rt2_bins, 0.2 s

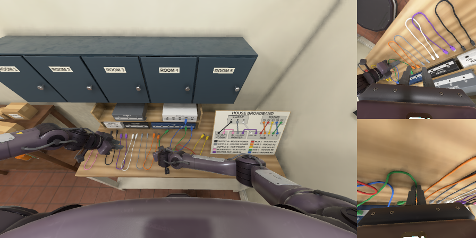R 446 113 17, 53 21 -82, -37 93 0, 3. L 410 317 185, 32 -33 -89, 72 70 0, 28. Base. Head 0 52. Camera 130 3 768, 61 0 -79, 0 -100 0

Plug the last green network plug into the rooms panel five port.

0 126 124 130 128 128 128 255 128 128 128 128 128 128 190 128 128 128 128 128
